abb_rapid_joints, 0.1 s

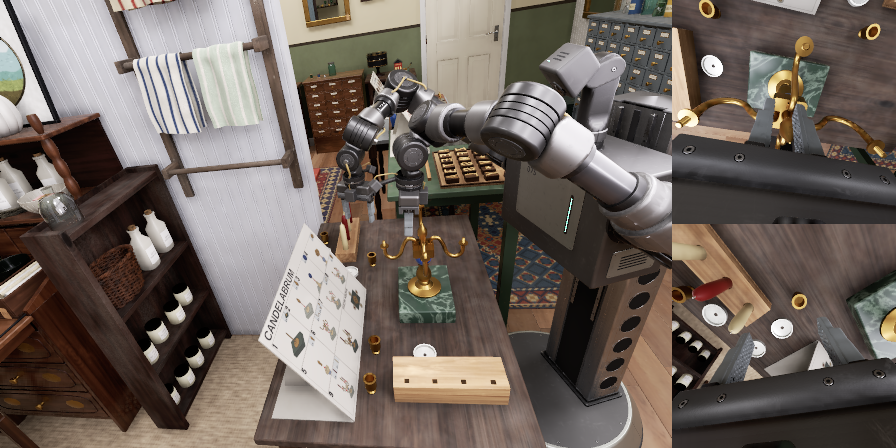R joints 129 32 -131 97 -68 30 99, 545 -311 186, 0 0 -100, -76 65 1, 76. L joints 133 -10 -108 86 -65 40 -12, 465 -70 261, 6 -2 -100, -37 -93 0, 23. Torso joints 582. Base. Camera 728 692 780, -9 -85 -51, -97 19 -15
T_ROB_R: MoveAbsJ [128.7,31.9,-130.7,96.9,-68.3,30.1,99.5], vmax, fine, tool0;
T_ROB_R: g_MoveTo 76.1;
T_ROB_L: MoveAbsJ [132.9,-9.8,-108.1,86.2,-65.3,40.3,-12.3], vmax, fine, tool0;
T_ROB_L: g_MoveTo 22.5;
Set_torso [582.4];
Set_base [0.0,0.0,0.0];

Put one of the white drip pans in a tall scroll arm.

T_ROB_R: MoveAbsJ [121.0,26.0,-129.1,87.0,-66.8,28.7,94.3], vmax, fine, tool0;
T_ROB_L: MoveAbsJ [133.0,-4.9,-113.9,86.4,-63.6,41.7,-25.5], vmax, fine, tool0;
T_ROB_L: g_MoveTo 62.5;
